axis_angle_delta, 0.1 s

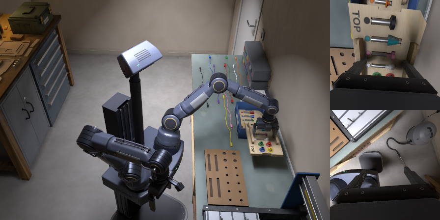R 312 -318 358, 0 0 -100, 0 -100 0, 110. L 533 449 156, 1 2 -100, 89 46 2, 105. Base. Camera 685 -892 1426, -39 64 -66, 85 52 0

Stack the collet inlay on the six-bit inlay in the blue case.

right position: 0.0 0.0 0.0; rotation: 0.19 -0.98 0.02 0.1
left position: -1.8 3.3 0.6; rotation: 0.82 -0.56 0.07 0.9; gripper: 10.8
base: 0.0 0.0 0.0
